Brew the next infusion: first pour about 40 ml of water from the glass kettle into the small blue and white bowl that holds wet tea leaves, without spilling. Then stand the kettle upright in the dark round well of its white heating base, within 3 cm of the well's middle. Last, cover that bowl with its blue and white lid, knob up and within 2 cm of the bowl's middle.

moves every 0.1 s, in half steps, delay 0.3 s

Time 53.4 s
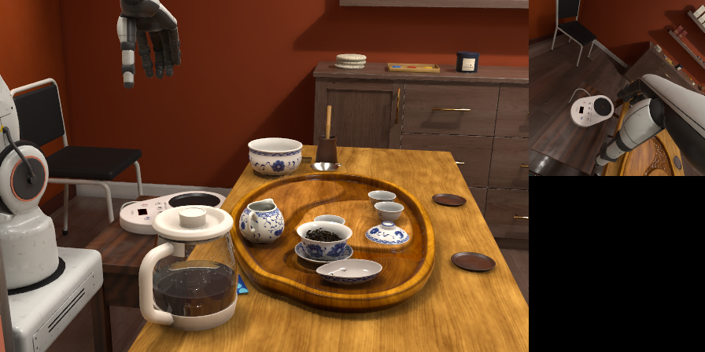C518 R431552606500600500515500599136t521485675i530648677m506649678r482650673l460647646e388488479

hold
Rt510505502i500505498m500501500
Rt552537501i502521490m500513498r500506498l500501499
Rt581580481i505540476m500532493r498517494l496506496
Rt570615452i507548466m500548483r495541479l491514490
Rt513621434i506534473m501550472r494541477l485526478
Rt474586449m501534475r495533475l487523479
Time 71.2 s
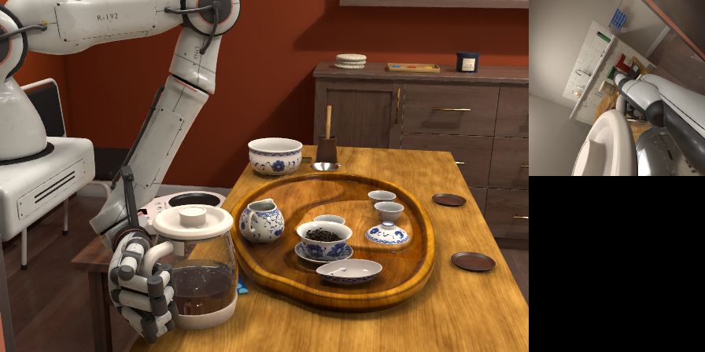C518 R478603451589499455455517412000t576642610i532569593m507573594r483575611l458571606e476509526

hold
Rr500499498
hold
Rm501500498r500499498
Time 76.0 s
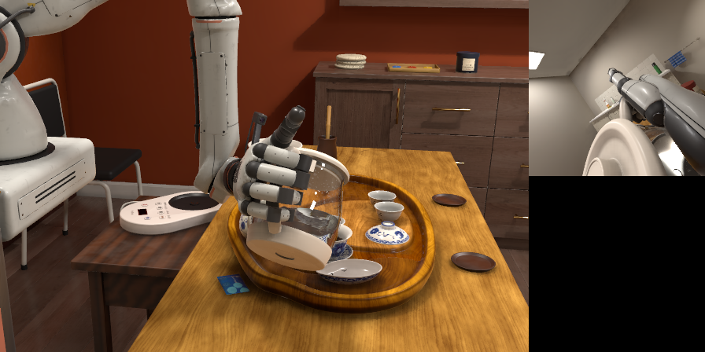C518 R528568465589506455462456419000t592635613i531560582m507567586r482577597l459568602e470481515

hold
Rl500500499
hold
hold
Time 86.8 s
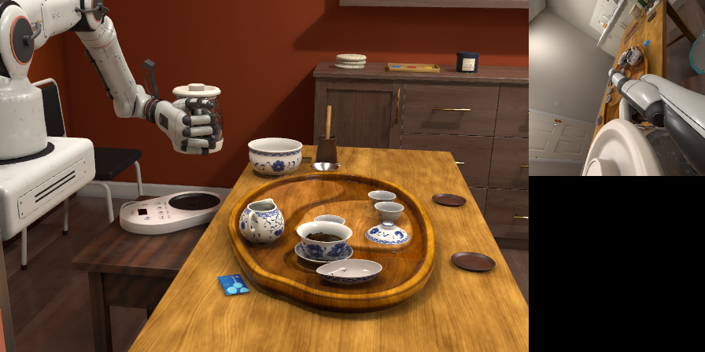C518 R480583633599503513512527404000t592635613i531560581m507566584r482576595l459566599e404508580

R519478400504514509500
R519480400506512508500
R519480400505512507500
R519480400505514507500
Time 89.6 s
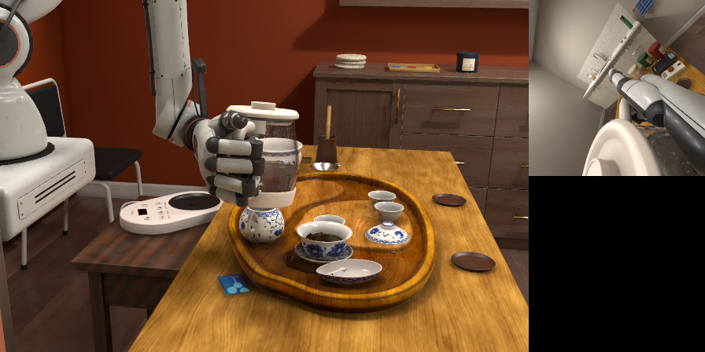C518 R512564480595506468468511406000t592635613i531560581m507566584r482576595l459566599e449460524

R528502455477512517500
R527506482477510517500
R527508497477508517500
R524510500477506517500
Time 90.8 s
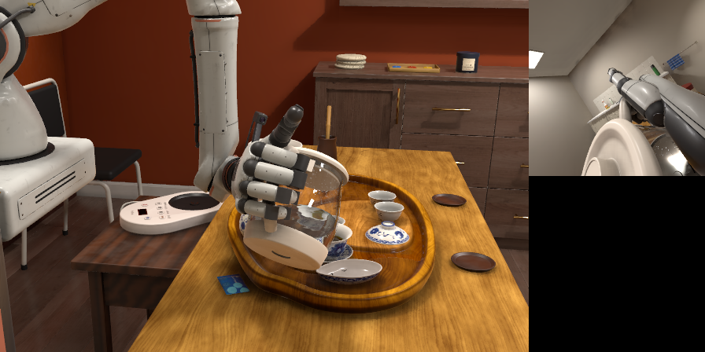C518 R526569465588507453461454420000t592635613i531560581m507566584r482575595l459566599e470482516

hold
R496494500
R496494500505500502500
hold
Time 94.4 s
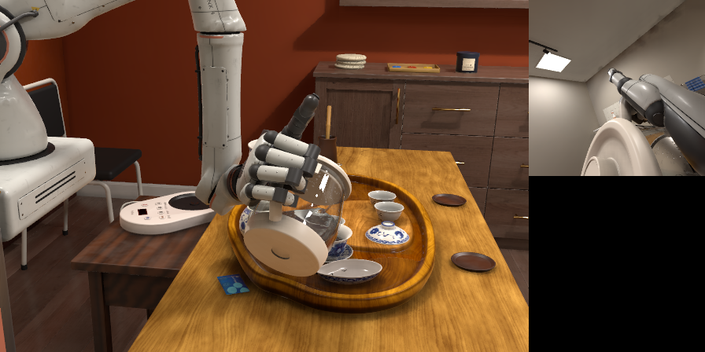C518 R530568471589505454468434432000t592635613i531559581m507566583r482575595l460565599e472487517

R496496500502500505500
hold
Rl500500499
hold
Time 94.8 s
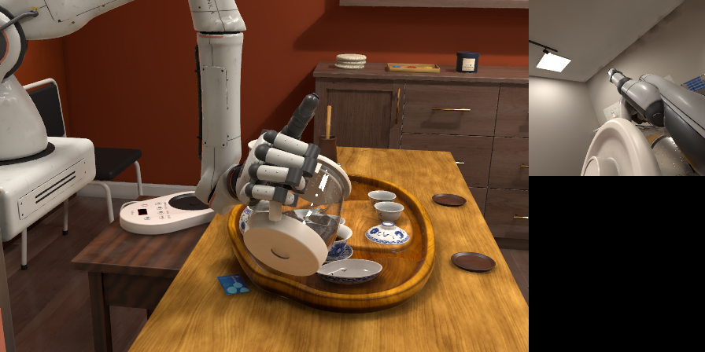C518 R530568471589505454469434432000t592635613i531559581m507566583r482574594l459564598e472487517

hold
Rl500500499
Rr500500498
hold
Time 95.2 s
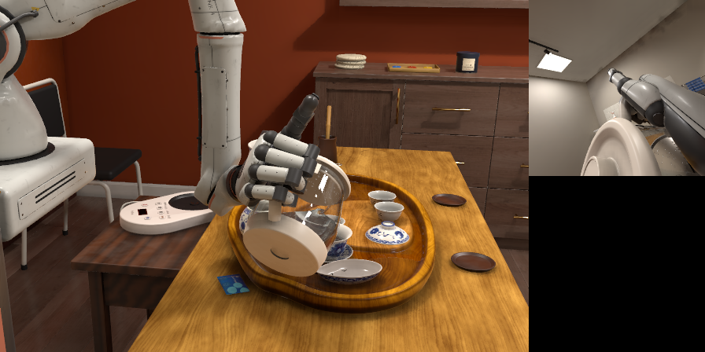C518 R530568471589505454469433432000t593635613i531559581m507566583r482574594l459564598e473487517

R495494498508500503500m500501498
R491496491515500500500l500500499
R487496482520500496500
R485494476525500493500
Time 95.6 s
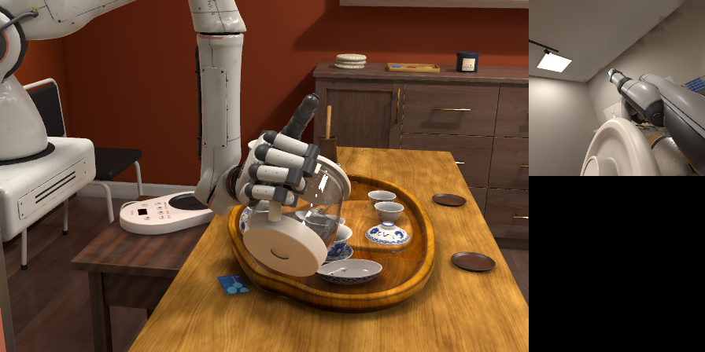C518 R530568471589505454468434432000t593635613i531559581m507566583r482574594l460564598e472487517

R484492479528502494500
R486492484524502496500
R491492491517502499500
R496492495
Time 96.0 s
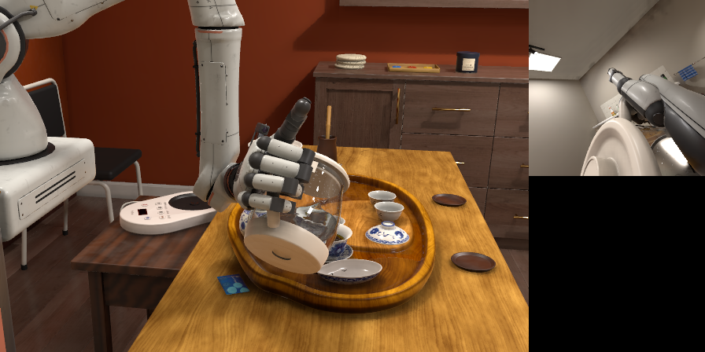C518 R528567467589504455464448423000t593635613i531559581m507565583r482574594l460564598e471483515

R496494500507500506500
R496496500507500506500
hold
hold
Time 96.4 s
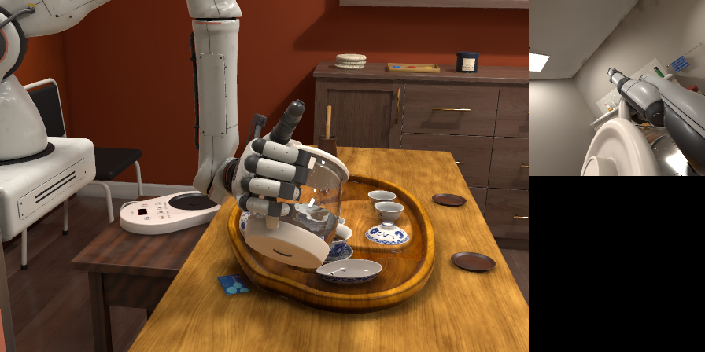C518 R527567466589505455462453420000t593635613i531559581m507565583r482574594l460564598e470481515

hold
hold
R497494499
hold
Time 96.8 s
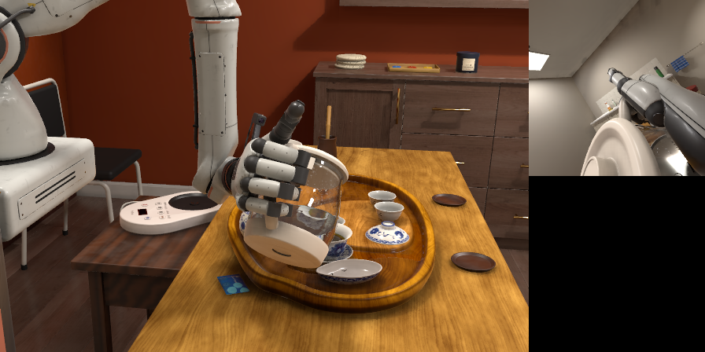C518 R527567466589505455462453420000t593635613i531559581m507565583r482574594l460564598e470481515

R496494500
hold
hold
R498494501
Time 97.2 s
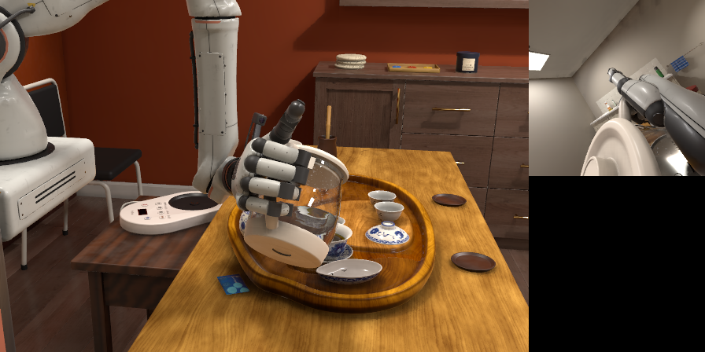C518 R527567465589505455462453420000t593635613i531559581m507565583r482574594l460564598e470481515

hold
hold
hold
hold
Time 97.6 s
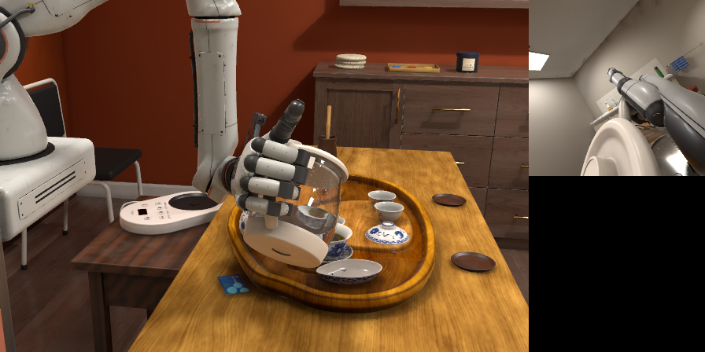C518 R527567466589505455462453420000t593635613i531559581m507565583r482574594l460564598e470481515

hold
hold
hold
hold
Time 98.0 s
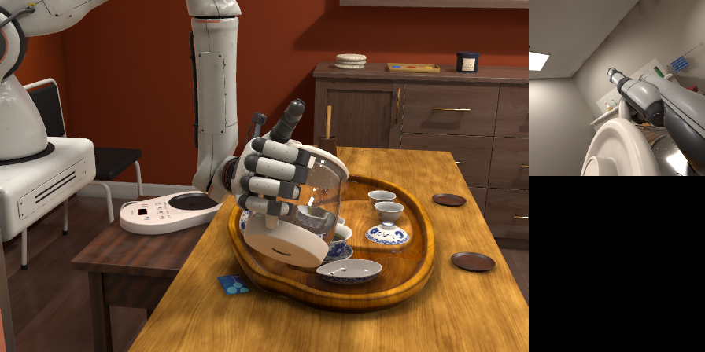C518 R527567466589505455462453420000t593635613i531559581m507565583r482574594l460564598e470481515

hold
hold
R497496499508500503500
R494494496513500499500
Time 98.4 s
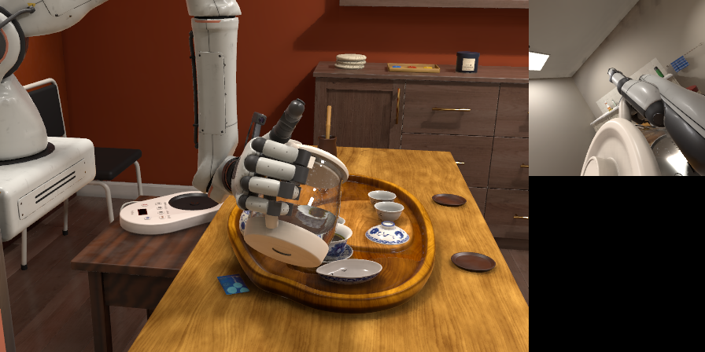C518 R527567466589505455462453420000t593635613i531559581m507565583r482574594l460564598e470481515

R490494491516500497500
R485492487524500494500
R482490488528500490500
R474486492535498489500
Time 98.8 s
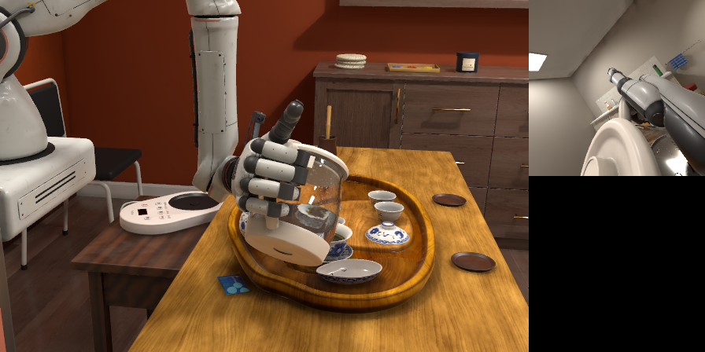C518 R526567465589504455461458418000t593635613i531559581m507565583r482574594l460564598e469480515

R470486496537496490500
R468486501539496489500
R466486508539496489500
R465488531537494490500
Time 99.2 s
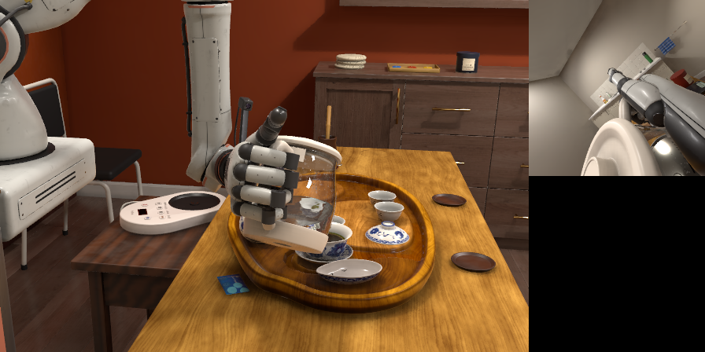C518 R522565463591502458460480411000t593635613i531559581m507565583r482574594l460564598e465473514

R463494554536492493500r500500498
R466498576531492495500
R471498592522492499500
R473500602516492502500
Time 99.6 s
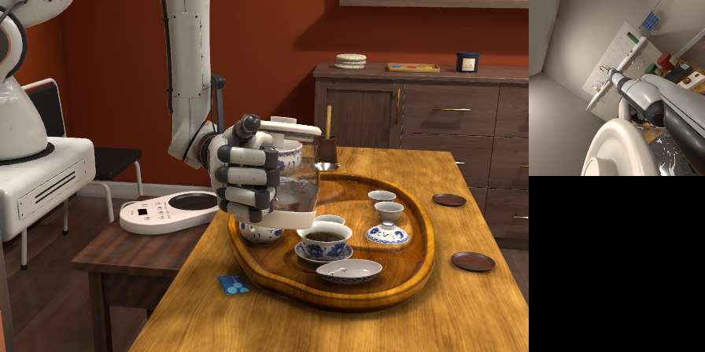C518 R514564470593501464464505407000t593635613i531559581m507566583r482574594l460564598e456464519

R476500603512490503500
R478500599512490501500
R478500599512490501500
R477500602511490504500
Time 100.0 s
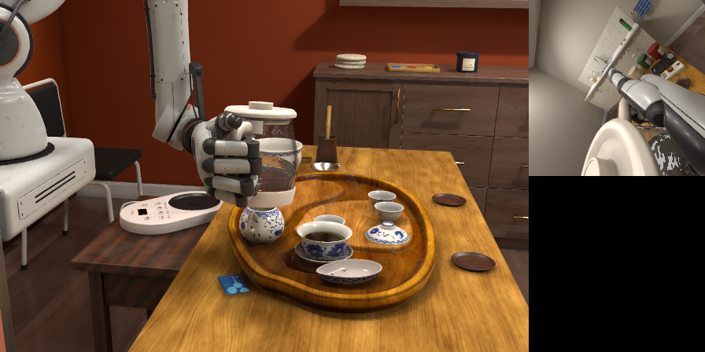C518 R508564491595502470470513406000t593635613i531559581m507566583r482574594l460564598e446462533

R477500602511490504500
R479502601512490503500
R480502598512490503500
R479502601510490502500
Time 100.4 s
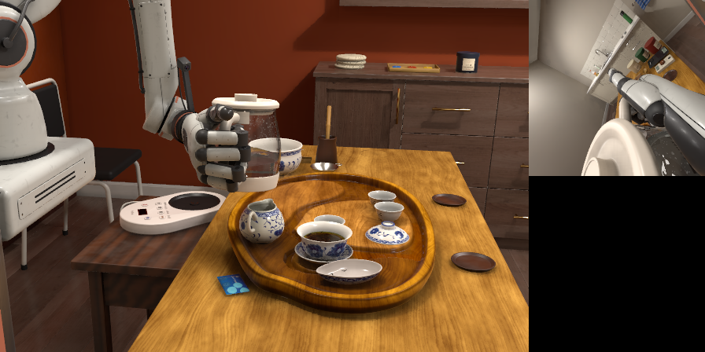C518 R503565514597502476476515404000t593635613i531559581m507566583r482574594l460564598e436463545

R479502601510490502500
R479504601511488504500
R479504601511488504500
R479504601511488504500
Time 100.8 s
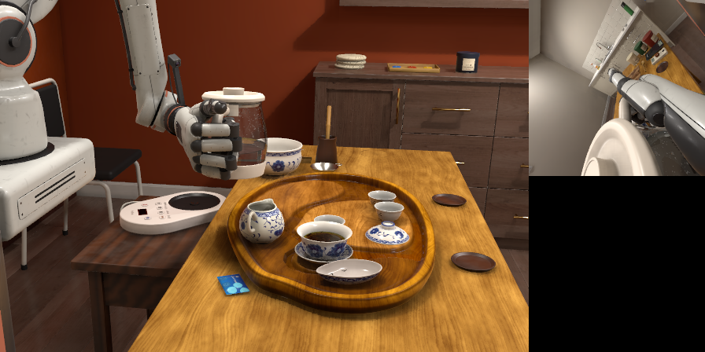C518 R499567536598501482482517403000t593635613i531559581m507566583r482574594l460564598e428467554

R481504600511488506500
R481506600511488506500
R480506598511488504500
R479506601511488504500
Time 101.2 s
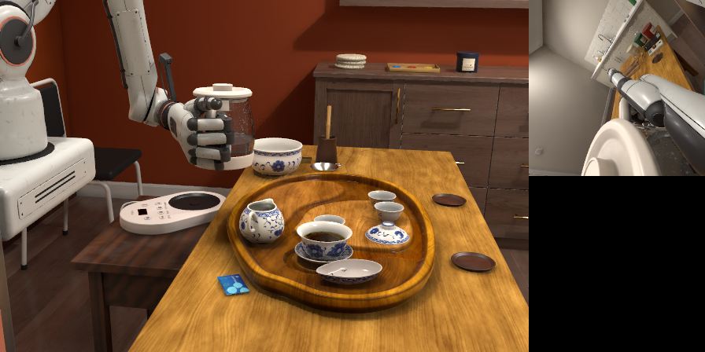C518 R494569559599502489489520403000t593635613i531559581m507566583r482574594l460564598e420471561

R479506601511488506500
R480508603511488506500
R481508600510488507500
R481506600510486507500
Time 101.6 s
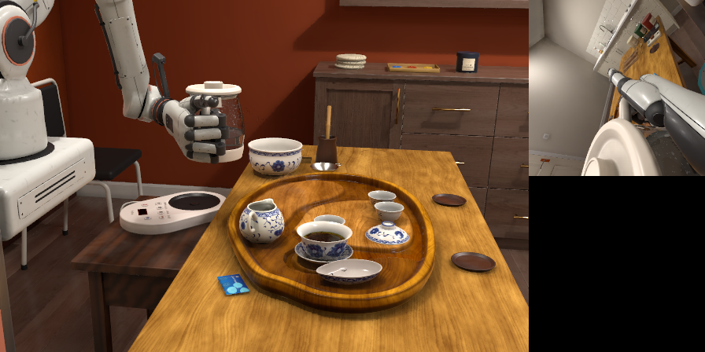C518 R489572582600501496496522403000t593635613i531559581m507566583r482574594l460564598e414479567

R481506600511486506500
R481506600510488507500
R479508601510488509500
R479510601510486509500
